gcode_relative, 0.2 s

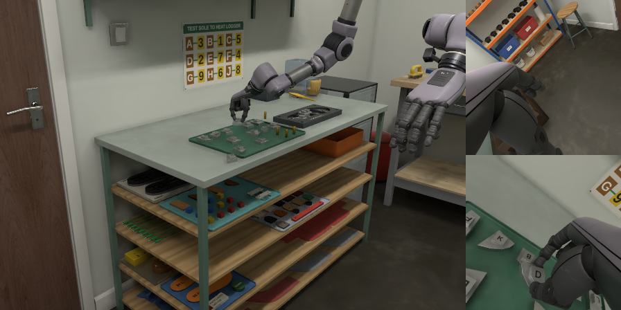R 397 -485 930, 3 -5 -100, 22 -97 6, 11, tips 15 28 124, 22 64 125, 5 44 63, -12 42 56, -28 40 51. L 593 425 1133, 0 0 -100, -100 0 0, 96, tips 15 12 123, 26 -105 124, 5 -106 125, -16 -106 122, -40 -102 103. Base. Camera 1327 884 1389, -52 -78 -35, -84 55 1

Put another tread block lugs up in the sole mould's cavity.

T1 G91 G1 X-16.2 Y-1.6 Z2.4 A0.0 B0.0 C-0.2 S0.0
